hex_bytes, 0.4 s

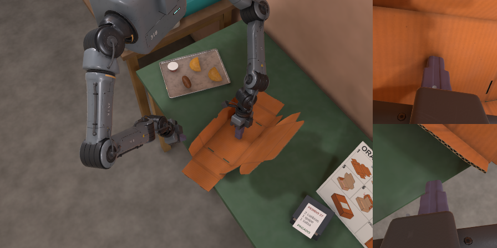R -122 1570 911, 41 89 20, 14 16 -98, 0. L 121 1602 933, -13 95 -30, -66 -31 -69, 0. Base. Camera 1618, -6 85 53, 100 7 0

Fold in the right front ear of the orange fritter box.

7C98207EA8157F2868FA2800800800800800800FF8800800800
